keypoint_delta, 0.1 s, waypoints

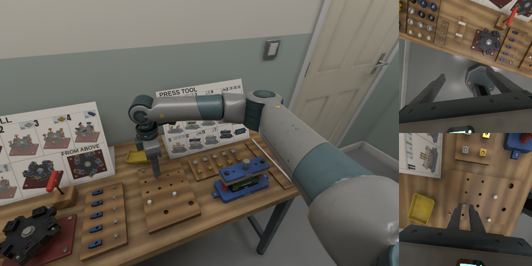R -161 531 465, 1 100 -1, 37 -1 -93, 22. L -500 295 64, 0 100 0, 68 0 74, 128. Base. Camera 1420, 0 61 79, 100 0 0

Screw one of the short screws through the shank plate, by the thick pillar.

R497507499500500498496501506 L500500500501500499501501499 B500500500
